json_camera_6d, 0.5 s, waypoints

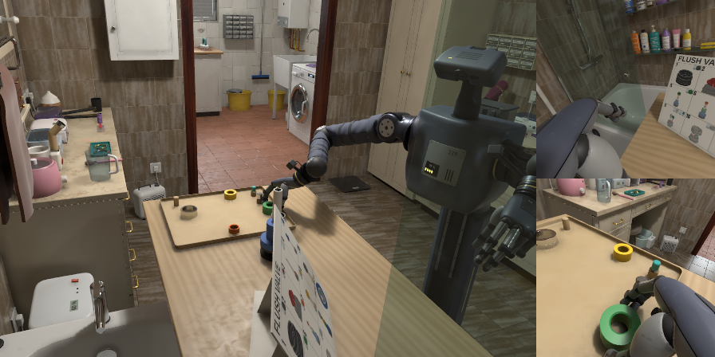R 12 99 1514, -41 91 7, -62 -34 71, 58, tips 15 9 124, 23 82 125, 6 82 125, -10 40 66, -22 39 60. L 410 141 803, -52 80 32, 36 -14 92, 96, tips 15 13 123, 24 -105 124, 6 -106 125, -10 -40 66, -21 -39 59. Base. Camera 727, 4 -91 -40
{"right": {"position": [0.012, 0.099, 1.514], "rotation": [-0.666, -0.244, -0.705, -0.623, -0.338, 0.705], "gripper": 0.058, "thumb": [0.015, 0.009, 0.124], "index": [0.023, 0.082, 0.125], "middle": [0.006, 0.082, 0.125], "ring": [-0.010, 0.040, 0.066], "little": [-0.022, 0.039, 0.060]}, "left": {"position": [0.410, 0.141, 0.803], "rotation": [-0.778, -0.590, 0.214, 0.358, -0.136, 0.924], "gripper": 0.096, "thumb": [0.015, 0.013, 0.123], "index": [0.024, -0.105, 0.124], "middle": [0.006, -0.106, 0.125], "ring": [-0.010, -0.040, 0.066], "little": [-0.021, -0.039, 0.059]}, "base": [0.000, 0.000, 0.000]}

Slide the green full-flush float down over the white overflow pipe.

{"right": {"position": [0.010, 0.102, 1.514], "rotation": [-0.666, -0.245, -0.705, -0.622, -0.339, 0.706], "gripper": 0.035, "thumb": [0.016, 0.031, 0.122], "index": [0.023, 0.071, 0.124], "middle": [0.006, 0.072, 0.123], "ring": [-0.010, 0.040, 0.063], "little": [-0.021, 0.039, 0.058]}, "left": {"position": [0.410, 0.141, 0.803], "rotation": [-0.778, -0.590, 0.214, 0.357, -0.136, 0.924], "gripper": 0.096, "thumb": [0.015, 0.013, 0.123], "index": [0.024, -0.105, 0.125], "middle": [0.006, -0.106, 0.125], "ring": [-0.010, -0.041, 0.065], "little": [-0.021, -0.039, 0.059]}, "base": [0.000, 0.000, 0.000]}
